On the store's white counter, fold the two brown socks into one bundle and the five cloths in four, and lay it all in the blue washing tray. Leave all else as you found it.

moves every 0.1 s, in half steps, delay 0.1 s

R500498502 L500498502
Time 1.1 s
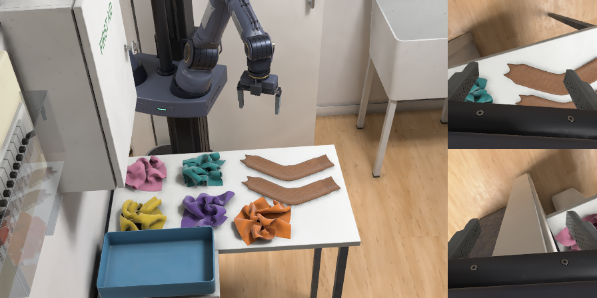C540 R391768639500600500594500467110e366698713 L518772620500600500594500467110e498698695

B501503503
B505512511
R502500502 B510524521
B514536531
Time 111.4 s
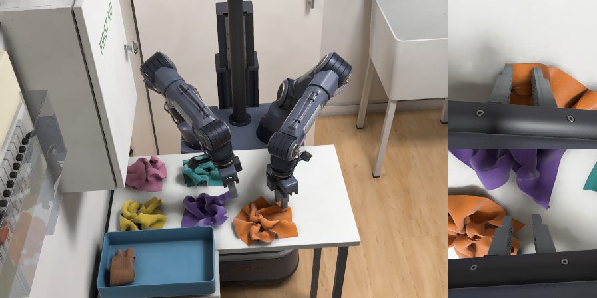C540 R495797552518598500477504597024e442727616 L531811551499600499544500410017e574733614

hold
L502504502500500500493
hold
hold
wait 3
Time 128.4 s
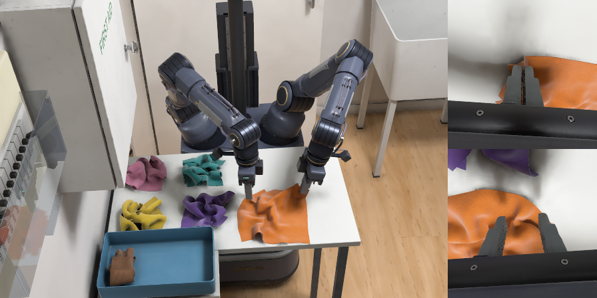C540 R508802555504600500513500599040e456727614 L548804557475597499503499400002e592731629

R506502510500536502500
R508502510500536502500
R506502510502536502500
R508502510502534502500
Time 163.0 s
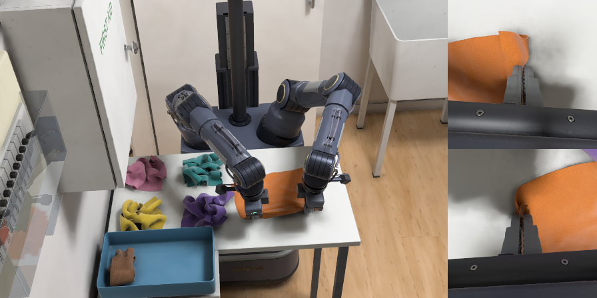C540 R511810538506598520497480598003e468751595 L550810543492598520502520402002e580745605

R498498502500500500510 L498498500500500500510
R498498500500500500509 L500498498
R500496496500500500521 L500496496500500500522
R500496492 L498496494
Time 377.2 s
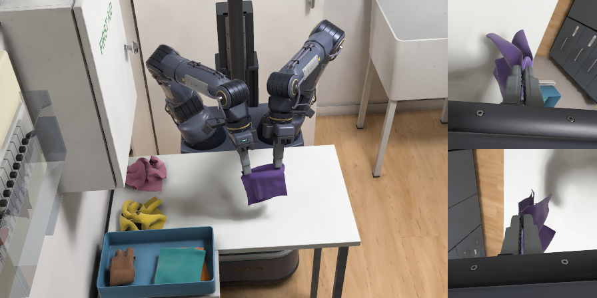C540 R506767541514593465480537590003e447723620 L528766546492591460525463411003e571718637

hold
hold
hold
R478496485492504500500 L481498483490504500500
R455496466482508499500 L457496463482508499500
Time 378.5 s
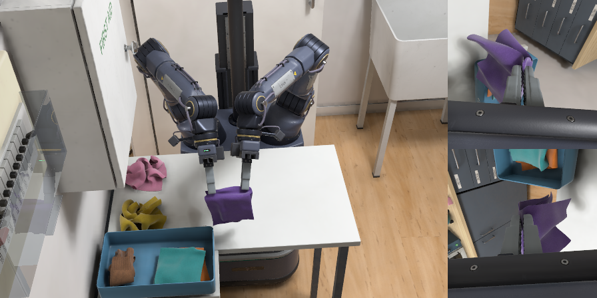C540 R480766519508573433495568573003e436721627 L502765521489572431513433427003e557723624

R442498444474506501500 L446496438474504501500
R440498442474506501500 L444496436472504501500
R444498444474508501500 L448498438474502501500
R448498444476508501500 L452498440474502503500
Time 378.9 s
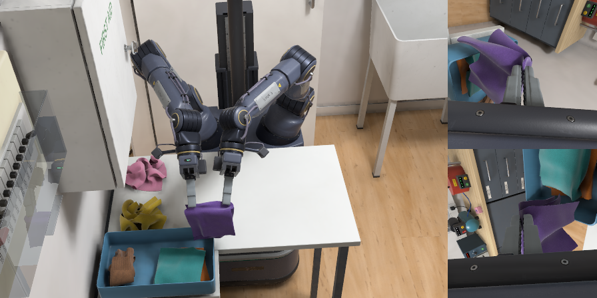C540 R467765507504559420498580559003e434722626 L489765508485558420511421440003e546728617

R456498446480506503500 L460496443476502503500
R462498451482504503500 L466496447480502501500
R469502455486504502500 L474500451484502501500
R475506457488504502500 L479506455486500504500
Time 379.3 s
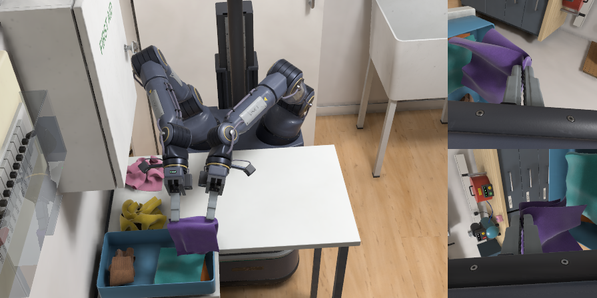C540 R457766495500547412499588547003e435725621 L479765495483545412511412453003e536736610

R479512459490504502500 L485512457488500504500
R481516461490504502500 L485516459488500502500
R485516467492502502500 L489514464490500502500
R489514474494502502500 L493512472492500502500
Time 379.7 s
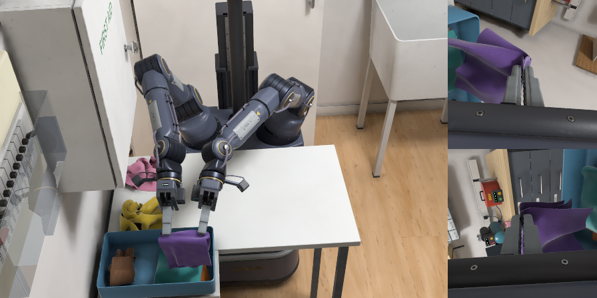C540 R452768486498540408499592540003e438728615 L474768486481537409512409461003e530745604

R492506486496502502500 L499506484
hold
hold
hold
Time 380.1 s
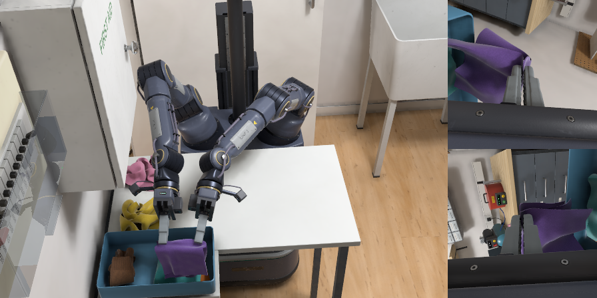C540 R450770482497537407499593537003e439730612 L473770482480534408513408463003e527749602

R502500502
hold
hold
hold
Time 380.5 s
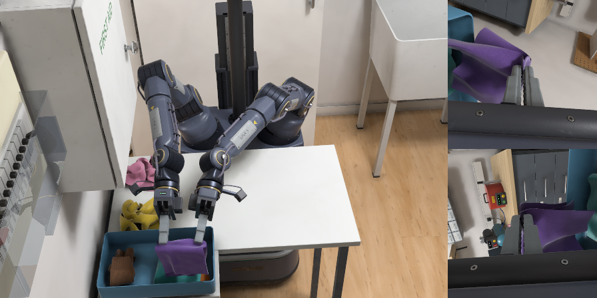C540 R450770482497537407499593537003e440730612 L473770482480534408513408464003e527749602

hold
hold
hold
hold
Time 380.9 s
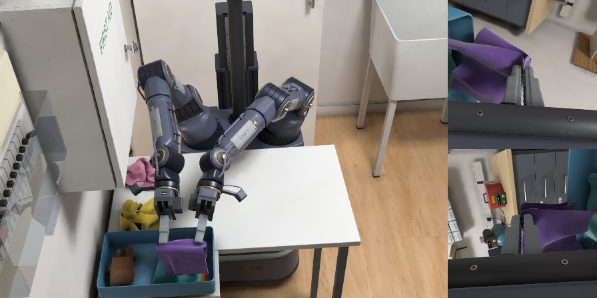C540 R451770482497537407499593537003e440730612 L473770482480534408513408464003e527749602

hold
hold
hold
hold
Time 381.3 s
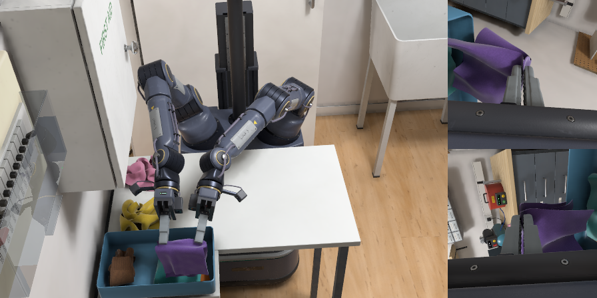C540 R451770482497537407499593537003e440730612 L473770482480534408513408464003e527749602

hold
hold
hold
hold
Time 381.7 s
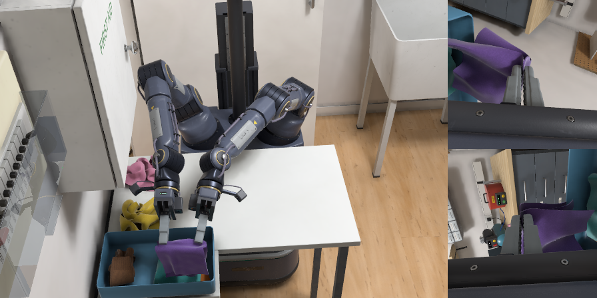C540 R451770482497537407499593537003e440730612 L473770482480534408513408464003e527749602

R500504494 L506504492
R500514486 L507512484
R501520482 L507520482502500500500
R500524488 L506522488
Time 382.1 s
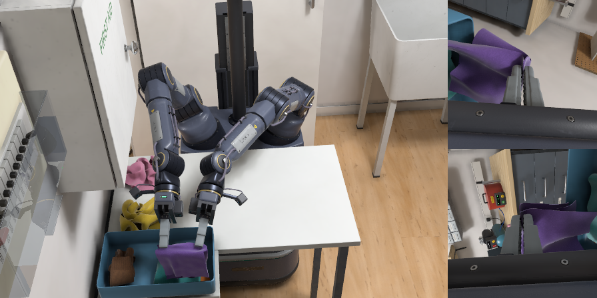C540 R451773480497537407499593537003e440732610 L473772479480534408513408463003e527752600

R498530506502502500500 L504532504504500500500
R495536524508502500500 L501536522508500498500
R493530534512500500500 L499528534512500498500
R491522536516500501500 L497520536516500499500
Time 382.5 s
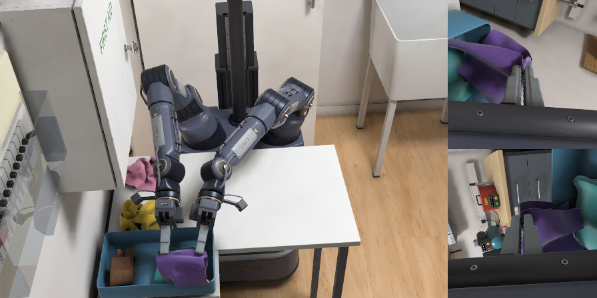C540 R450780481496541409499591541003e442732609 L472779481479538410512410459003e527753599

R491514538522502501500 L497514536522500499500
R491514538524502501500 L499514536524502499500
R493516538526500499500 L499516538524502499500
R493522540526500499500 L499522540526502499500
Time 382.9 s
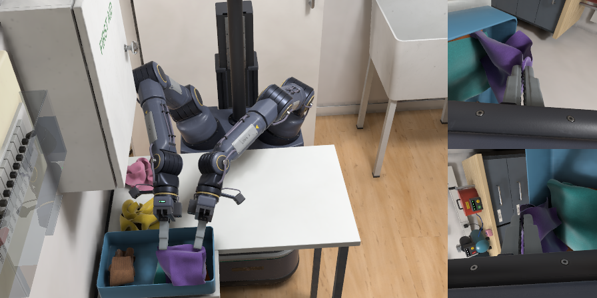C540 R448783489496554416499584554003e434732612 L471783488479552417511417445003e529750600

R493524538526502501500 L499522538526502499500
R495526538528502501500 L501524536526502499500
R497526536528500501500 L501526534526502499500
R497528534526500501500 L501528532526502499500
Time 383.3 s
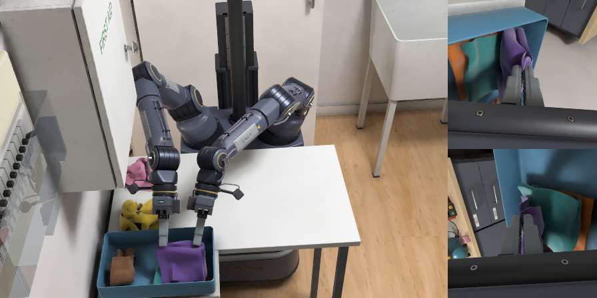C540 R447789496496569428500572569003e430732613 L470788495478566428509428431003e531750600

R499528530526500499500 L503528530526502499500
R499528528524502499500 L503530528524502499500
R499528526520500501500 L503530526520502499500
R499528524518500501500 L505526524518502499500
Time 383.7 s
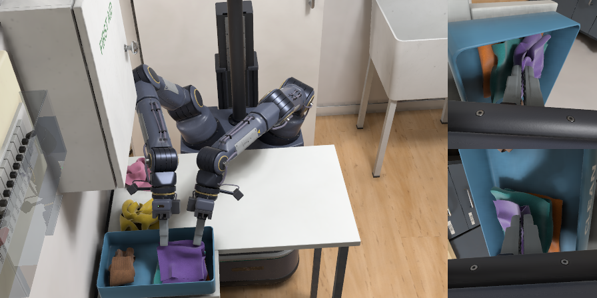C540 R447795502497580441500559580003e429734612 L469795501477578441507441419003e530753598

R499526522516500501500 L503524522516502501500
R499522518514500500500 L503522518512502500500
R500510512
L504502506504500500500
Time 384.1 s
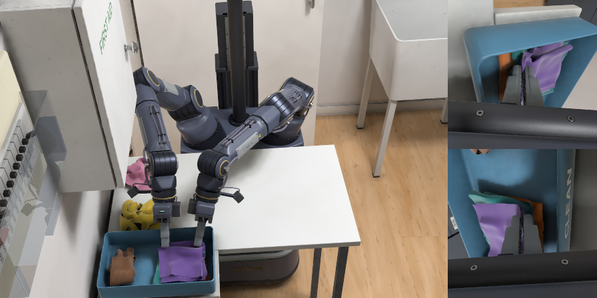C540 R447800505497586449500551586003e428735610 L469800505476583450506449414003e530755597

hold
hold
hold
R502498502500500502510 L506498502500500498510
R502498502500502502504 L506496500500500498504
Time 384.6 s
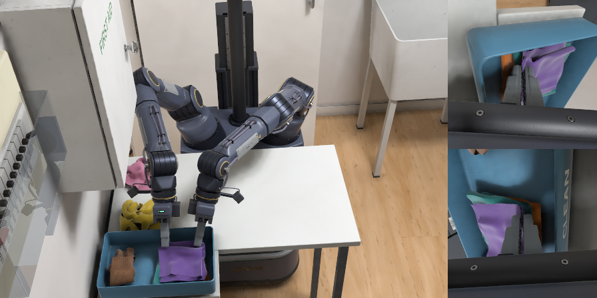C540 R447800505497586449500551586003e428735610 L469800505476584451506450413003e530756597

R500498502500502500507 L504496500500498500507
hold
R504496500 L500496504
R504494500500498500510 L502494502500500500504
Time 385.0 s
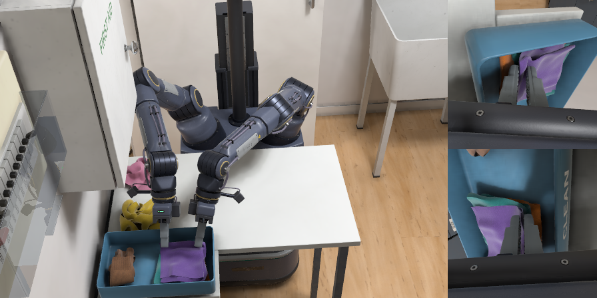C540 R446800505496586450501551586007e428735610 L469800505477584451506451413010e530756597

R504492502 L502492502498500500500
R504482506498500502500 L504484506
R506470510496500502506 L506472510496500500506
R506460514494500500500 L509460516492500500500
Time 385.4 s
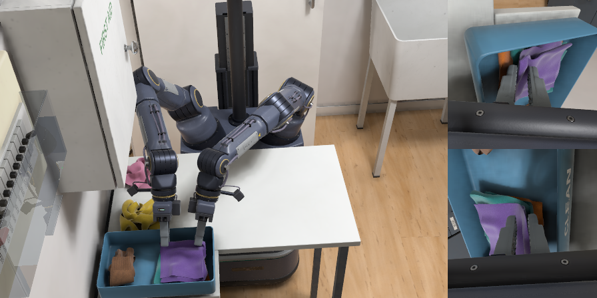C540 R447798506496586449500551586020e429735610 L470797505477583450506450414020e530755597

R507458520492500500500 L511456522490500500500
R513458532490500500500 L517458531490498502500
R519464543490500500504 L525464543492498502504
R520468549490500500500 L530468549492498500500
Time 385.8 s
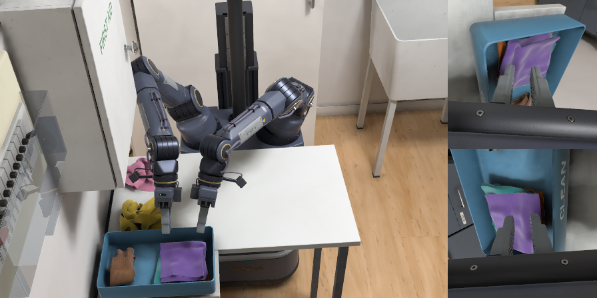C540 R449790511497582444500557582024e428730617 L472789510477579444507444418024e536745602

R519476545492500502500 L531476545492500500500
R511486528 L517486529
L508496510
hold
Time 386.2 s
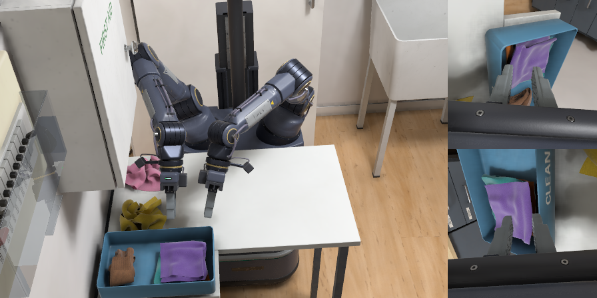C540 R452786518496580440500560580024e428724626 L477785517477577440507440420024e544735610

hold
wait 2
R502496502 L504496502
R504494502
hold
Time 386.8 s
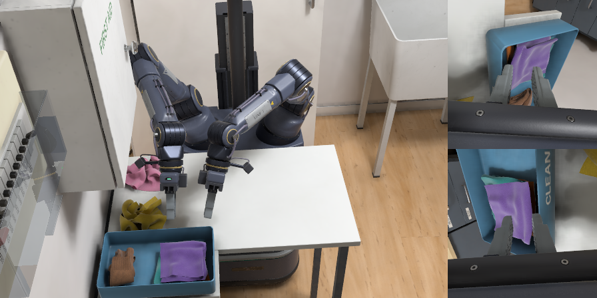C540 R451786518496580440500560580024e428724626 L477785517477577441507440420024e544735610

hold
hold
R504502514506494502500 L518498515506498500500
R505506528512488504503 L533498527512496500500
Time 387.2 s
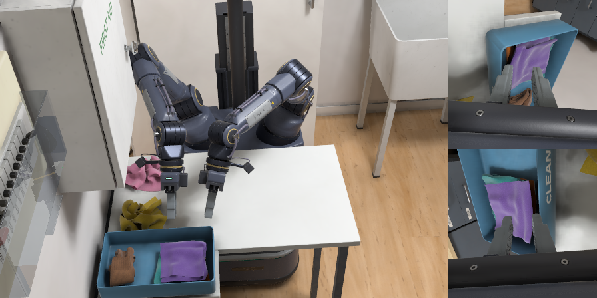C540 R452785518496580440499560580024e428724626 L477785518477577441507441420024e544734610

R507508536516484507500 L543496533514496500500
R509510540518484509500 L547498538518498499500
R509512544520480509500 L553496542520496499500
R509510544520480507500 L555498542522496499500
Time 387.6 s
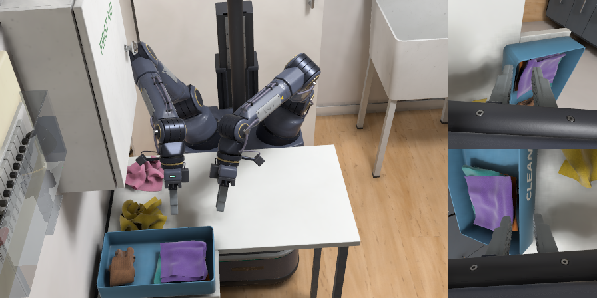C540 R453788526498587450487549586027e427724627 L487785525479584450509451413024e551731612

R508510546522478507500 L556498546522494497500
R508510546520476509507 L557498544520494497506
R504510546518474509500 L561496544520494499500
R502510546516474509500 L561498544520494499500
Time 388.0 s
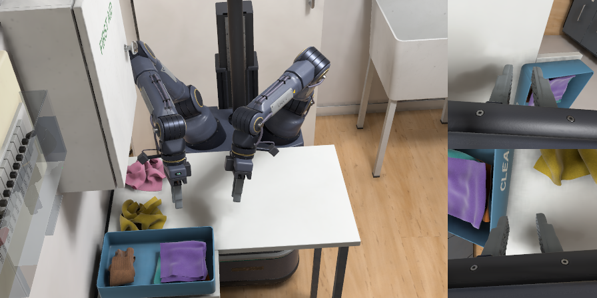C540 R455790535501593463469535588034e425724629 L499784534482591463512464407024e558728616

R501510542514474508500 L561500542516492497500
R499508540512474508500 L561502542516492497500
R495506540512472508500 L565502542516492499500
R493506538510470508500 L567502540514490498505
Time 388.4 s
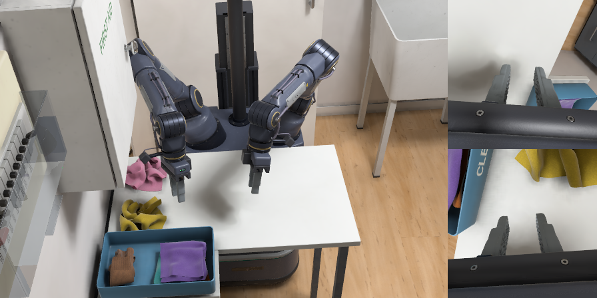C540 R454792544501596473450524583034e424723631 L512785543485595473517476404030e565725621

R493506538510468508500 L569504540514490498500
R489506538510466508500 L569504542514490498500
R487506540510466508500 L571506542512488496500
R485504540508466506500 L569506540512488496500
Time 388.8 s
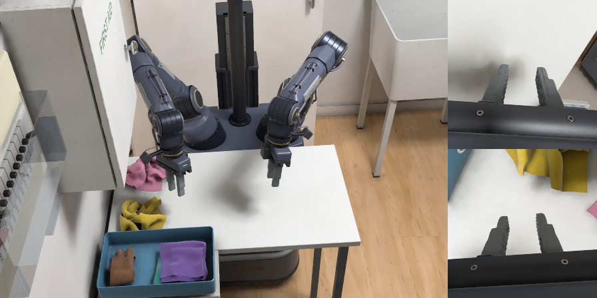C540 R452794552500598480430515570034e422722634 L526786551488598482524485404035e573723628

R483506537508466506500 L567506540512488498500
R481506535508466506506 L565506540512488498505
R481508537510466504500 L563504538510488496500
R479508537510468504500 L557504538510486496500
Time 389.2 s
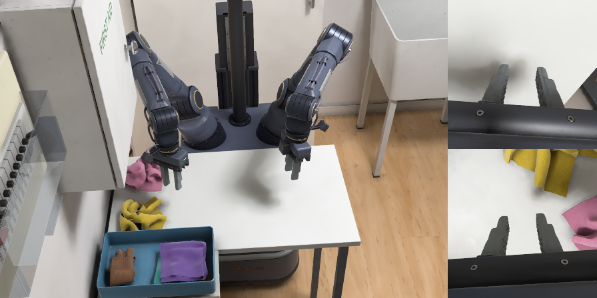C540 R448795560500599486414507550034e421721639 L541787559491599489533493406035e578721636

R473510537510468504500 L555504538510486494500
R465510539510466502500 L557504538510484494500
R457512539510466502500 L553502538508484494500
R453514536510468502500 L547502536506484494500
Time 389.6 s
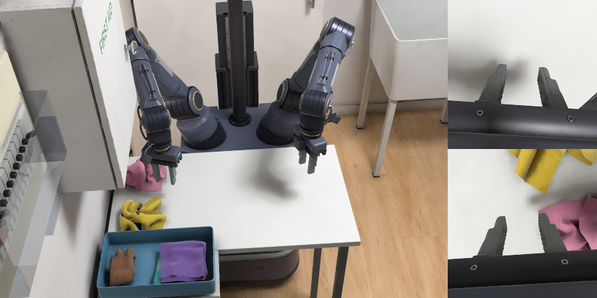C540 R442798567501600493404503527040e419720643 L553788567495600495543498410040e581719643

R453512532508470502500 L543502533506484492500
R459510527508476500500 L537502527506486494503
R477506517504486500500 L520502515
L506500506
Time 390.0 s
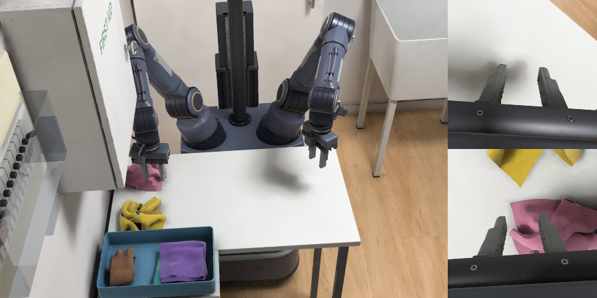C540 R433801573501600500400501508040e418720647 L561789573499600499552500415041e582718648

hold
hold
hold
R500498502
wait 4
R498500500 L500500502
hold
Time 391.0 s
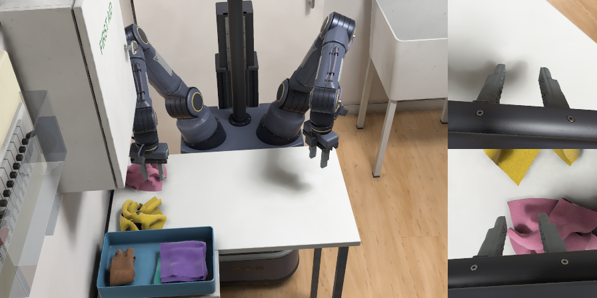C540 R432801574500600499400500507040e418720648 L561789573499600499552500415043e582718648

hold
hold
R496514504
R492530504
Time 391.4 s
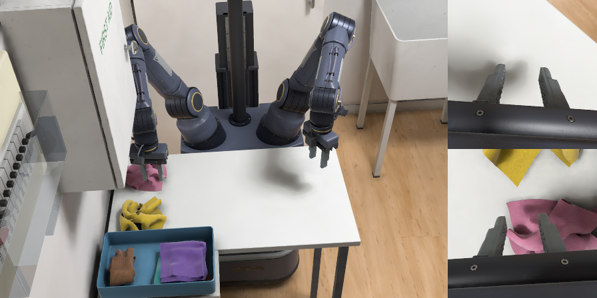C540 R432801574500600499400500507040e418720648 L561789573499600499552500415043e582718648

R492536502
R494532502
R496524502
R498516502
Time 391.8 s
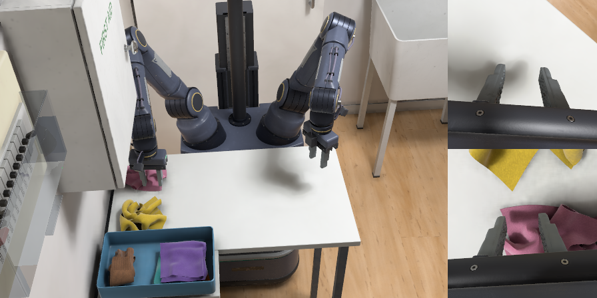C540 R431808574500600500400500507040e417721646 L561789573499600499552500415043e582718648

R500510502
R500508502
R500506502
R500504502
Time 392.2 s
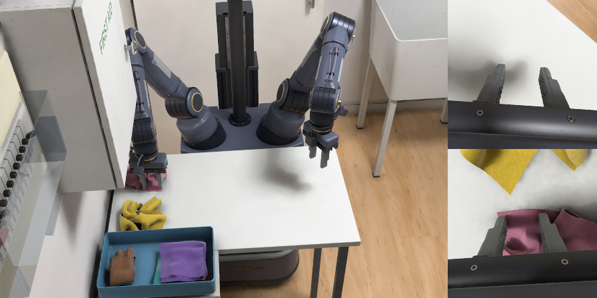C540 R430811574500600499400500507040e416721645 L561789573499600499552500415043e582718648

hold
hold
R500502502500500500493
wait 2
R500502502500500500504
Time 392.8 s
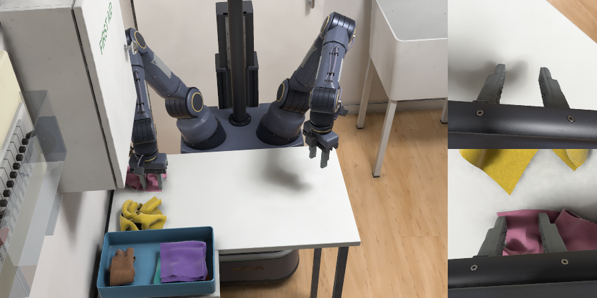C540 R430811574500600499400500507035e416721645 L561789573499600499552500415043e582718648

hold
hold
R500502502500500500497
hold
R500502502500500500496
